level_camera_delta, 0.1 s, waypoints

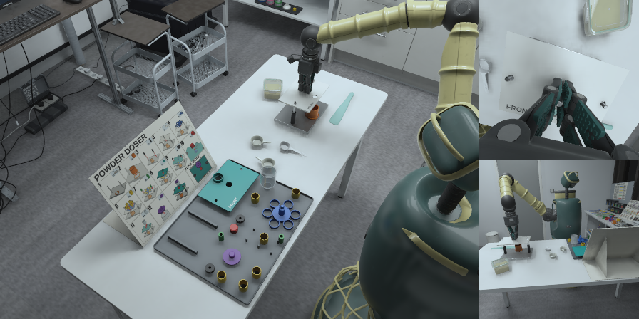R 258 1040 1320, 0 100 0, 53 0 85, 5. Base. Camera 1185, -1 75 67, 100 1 0

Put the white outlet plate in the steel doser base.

R500530500500499499495 B500500501
